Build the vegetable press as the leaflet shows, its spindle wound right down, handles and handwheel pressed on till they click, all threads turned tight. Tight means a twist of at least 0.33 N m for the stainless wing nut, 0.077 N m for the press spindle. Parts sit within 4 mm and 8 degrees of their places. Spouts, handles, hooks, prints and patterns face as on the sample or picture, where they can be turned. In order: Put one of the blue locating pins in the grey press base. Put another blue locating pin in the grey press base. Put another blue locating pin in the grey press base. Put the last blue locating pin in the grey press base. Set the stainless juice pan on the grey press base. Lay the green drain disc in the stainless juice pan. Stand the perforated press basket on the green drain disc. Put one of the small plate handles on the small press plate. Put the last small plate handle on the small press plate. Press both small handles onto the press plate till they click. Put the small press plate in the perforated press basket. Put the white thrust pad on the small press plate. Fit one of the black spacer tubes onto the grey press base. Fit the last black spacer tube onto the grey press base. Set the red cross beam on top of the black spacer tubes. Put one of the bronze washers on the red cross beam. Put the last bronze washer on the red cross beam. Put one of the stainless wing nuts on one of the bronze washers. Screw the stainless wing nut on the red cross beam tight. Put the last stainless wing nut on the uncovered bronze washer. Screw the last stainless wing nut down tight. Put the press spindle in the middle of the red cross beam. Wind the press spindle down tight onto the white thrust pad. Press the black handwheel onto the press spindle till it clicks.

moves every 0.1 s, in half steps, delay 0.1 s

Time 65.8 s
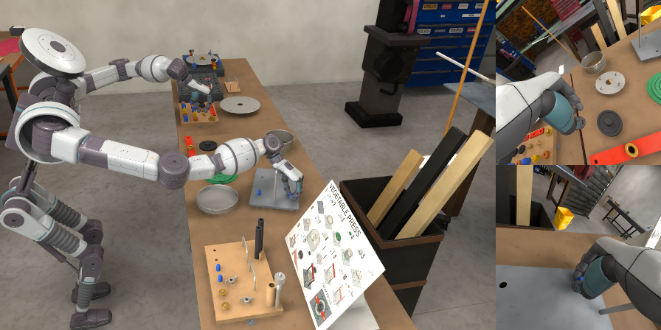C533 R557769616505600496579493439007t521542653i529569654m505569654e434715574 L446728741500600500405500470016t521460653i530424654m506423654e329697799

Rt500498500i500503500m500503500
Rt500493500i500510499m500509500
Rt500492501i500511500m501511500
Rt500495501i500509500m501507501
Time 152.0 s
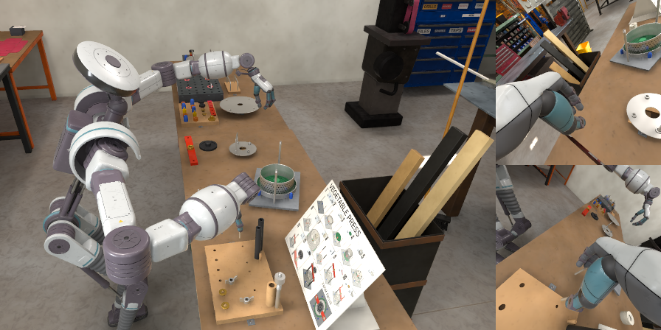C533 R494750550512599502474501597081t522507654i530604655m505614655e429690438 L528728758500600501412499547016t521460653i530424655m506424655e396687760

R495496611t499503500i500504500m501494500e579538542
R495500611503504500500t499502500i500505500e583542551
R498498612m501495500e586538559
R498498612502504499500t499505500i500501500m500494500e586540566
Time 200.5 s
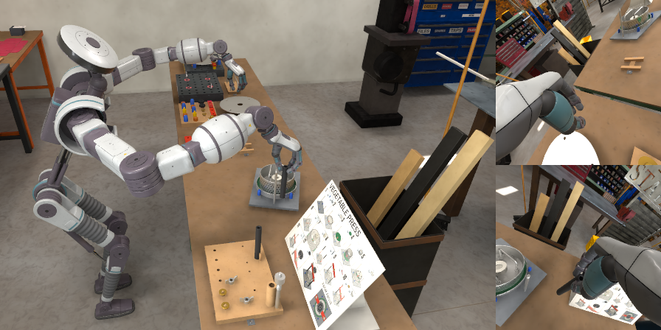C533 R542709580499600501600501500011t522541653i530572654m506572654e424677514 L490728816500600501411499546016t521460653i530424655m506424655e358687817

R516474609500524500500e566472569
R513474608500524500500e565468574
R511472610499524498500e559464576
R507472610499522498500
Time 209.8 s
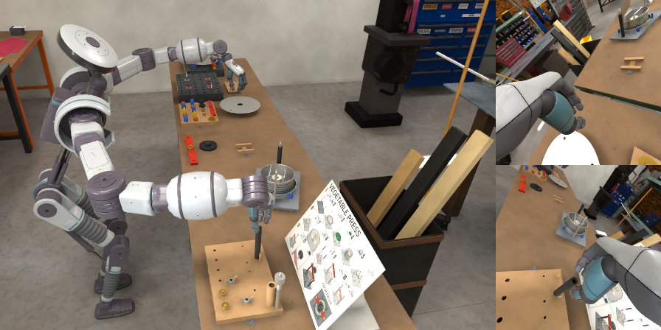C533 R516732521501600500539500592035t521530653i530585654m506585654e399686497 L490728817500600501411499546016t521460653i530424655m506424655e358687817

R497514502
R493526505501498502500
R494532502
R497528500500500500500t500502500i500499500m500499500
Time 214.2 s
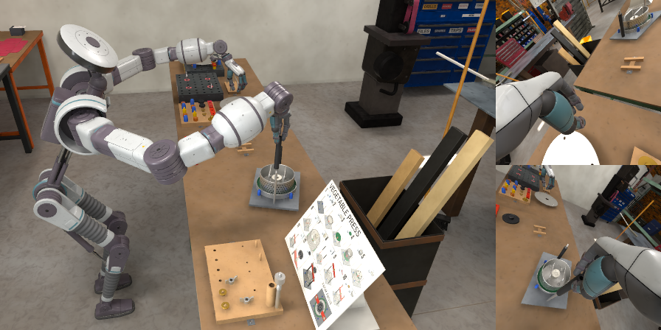C533 R535692605500600500539500592012t522542653i530574654m505575654e437676528 L490728816500600501411499546016t521460653i530424655m506424655e358687817

hold
hold
hold
R499506498502500496500e489496488
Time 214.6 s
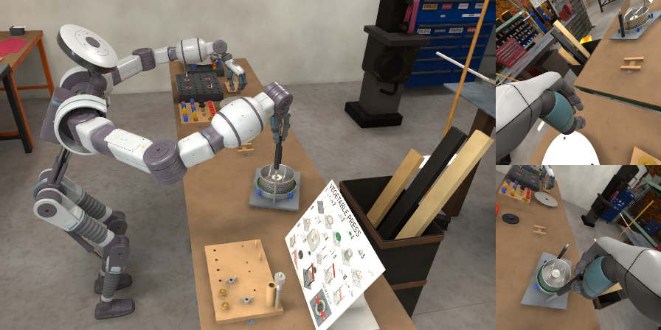C533 R535693605500600500539500592012t522542653i530574654m505575654e437676527 L490728817500600501411499546016t521460653i530424655m506424655e358687817

R498512497504500495500e487500485
R497510495e489506488
R497508500
R500510500
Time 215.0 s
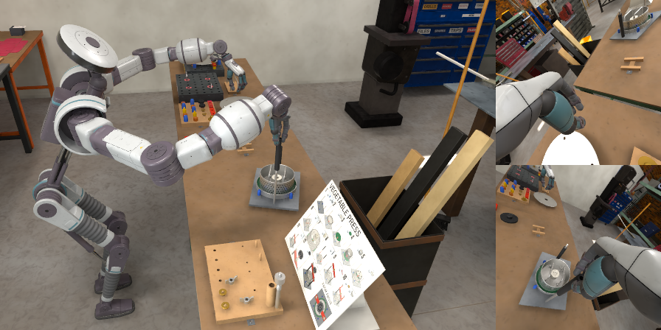C533 R535694605502600501539498592012t522542653i530574654m505575654e436676525 L490728816500600501411499546016t521460653i530424655m506424655e358687817

R501520502
R500534500
R499550498
R499568498
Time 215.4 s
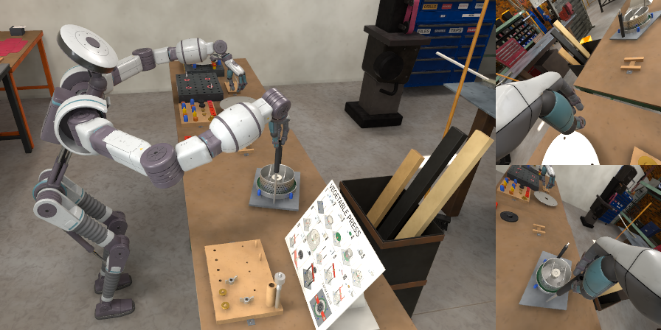C533 R535699605502600501539498592012t522542653i530574654m505575654e435678525 L490728817500600501411499546016t521460653i530424655m506424655e358687817

R500584500
R500590500e488524486
R500590500e489522488
R500588500e490522490
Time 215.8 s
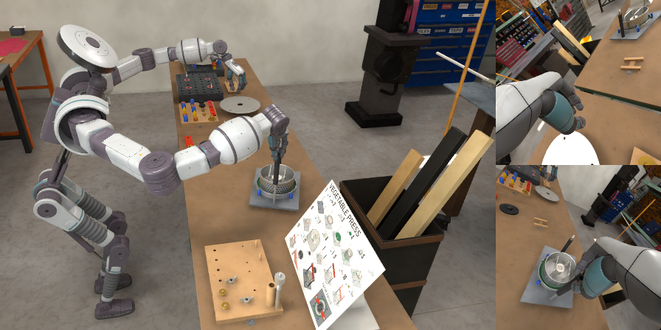C533 R535715605502600501539498592012t522542653i530574654m505575654e433684522 L490728816500600501411499546016t521460653i530424655m506424655e358687817

R500588500
R500578500
R500564500502500499500
R500546500
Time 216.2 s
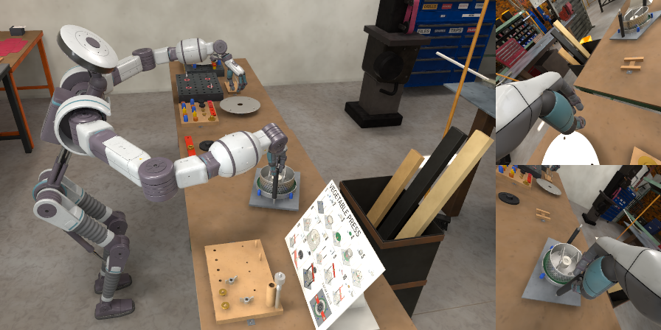C533 R535733605502600502539498592012t522542653i530574654m505575654e432689521 L490728816500600501411499546016t521460653i530424655m506424655e358687817

R500528500
R498512501
hold
hold
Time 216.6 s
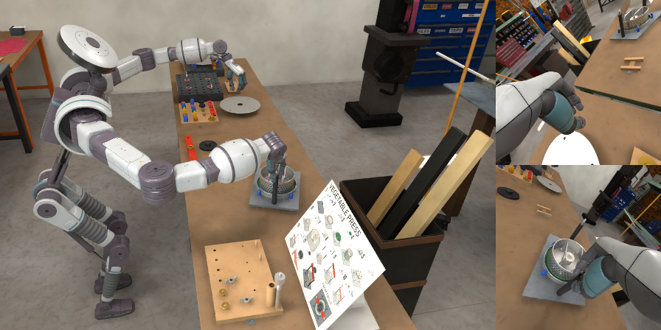C533 R535739605503600502539497592012t522542653i530574654m505574654e431691520 L490728816500600501411499546016t521460653i530424655m506424655e358687817

hold
R500502500t500505499i500496499m500497499
R500498500t499500500i500499500m500500501
Rt500499500i500501500m500501500
hold
Rt501500500i500501500m500501500
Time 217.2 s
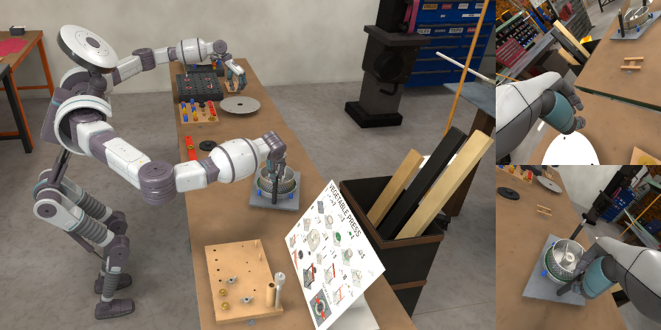C533 R535739605503600502539497592014t521540653i530575654m505575655e431691520 L490728817500600501411499546016t521460653i530424655m506424655e358687817

Rt500499500i500502500m500502500
Rt500495500i500506500m500506500
Rt500493500i500508500m500508500
Ri500506500m500506500
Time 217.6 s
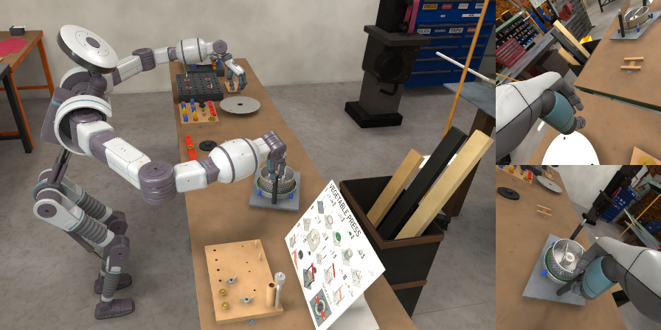C533 R535739605502600502539497592018t521539653i530577654m505578654e431691520 L490728816500600501411499546016t521460653i530424655m506424655e358687817

hold
R500496500m501500500
R500480500
R500460500
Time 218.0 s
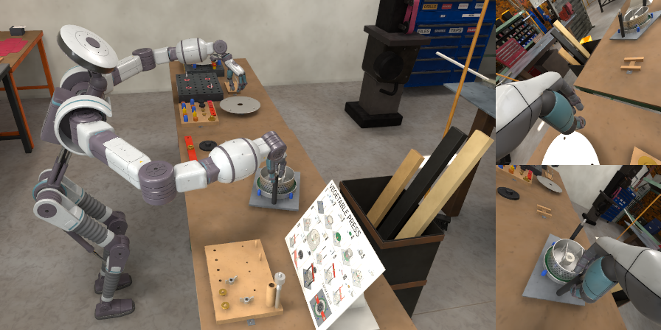C533 R535739605502600502539497592030t521533653i530583654m505584654e431691520 L490728816500600501411499546016t521460653i530424655m506424655e358687817

R500442500e501480502
R500436500t500497500i500502500m500503500e506474505
R501438502t500494500i500506500m500506500
R496452505t500490500i500509500m500509500
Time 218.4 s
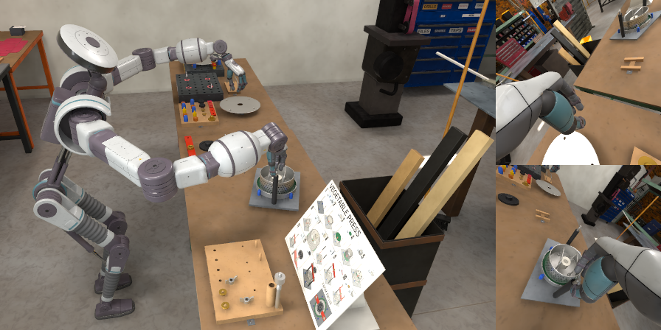C533 R535728605503600502539497592031t521533653i530584654m506584654e432687520 L490728816500600501411499546016t521460653i530424655m506424655e358687817

R482468520500504500500i500508500m500508500
R466486539500510500500
R448504561498514501500m500502500
R434514576498516501500e485494486
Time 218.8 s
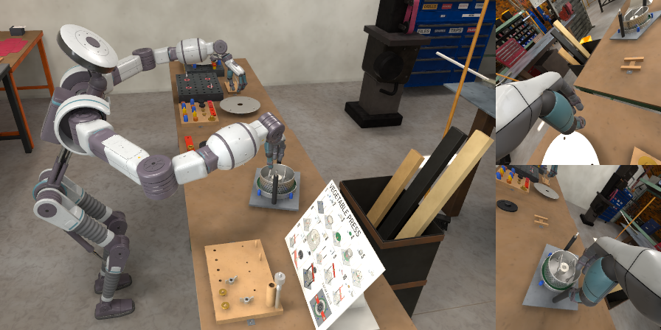C533 R531721609503600502542497591049t521524653i530593654m506593654e431685520 L490728816500600501411499546016t521460653i530424655m506424655e358687817

R427522584500518500500e486494488
R427524584503518500500e493500493
R427526584501518502500e500502500
R429530583501518502500e507504507
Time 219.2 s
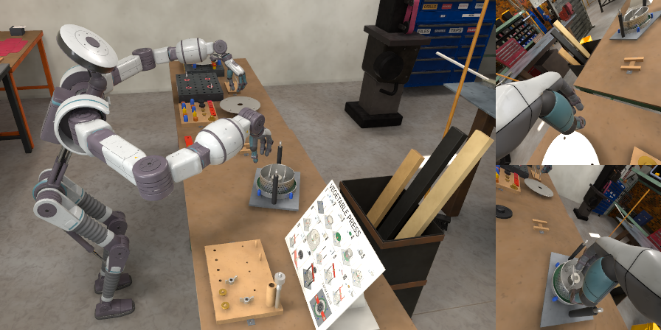C533 R516725625502600501553498585050t521523653i530593654m506593654e429685518 L490728817500600500411500546016t521460653i530424655m506424655e358687817

R430526584500518500500e513500511
R427534584501518502500e519500521
R428530585501518502500
R428526585502518499500
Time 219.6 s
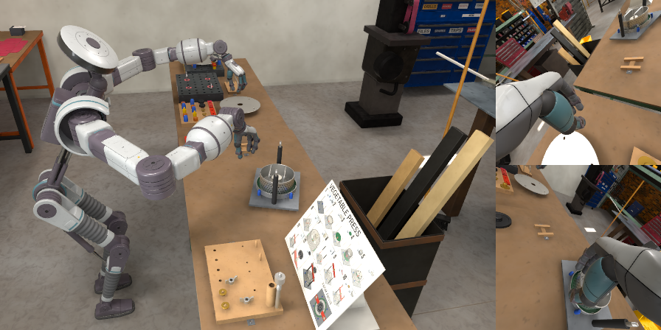C533 R500732642502600501564499577050t521523653i530593654m506593654e431685520 L490729816499600501411499546016t521460653i530424655m506424655e358687817

R426538582501518502500
R430530584501520502500e545506549
R430530584500520500500e550502557
R427530584500518500500e553508568
